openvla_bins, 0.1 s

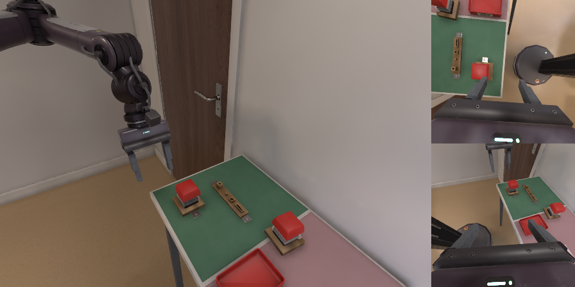R -58 204 247, -18 12 98, 95 -25 21, 110. L -156 68 551, 16 93 32, -84 30 -46, 70. Camera 529, 2 -83 -56

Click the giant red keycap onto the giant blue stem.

129 128 128 128 128 128 255 128 127 128 128 128 128 163
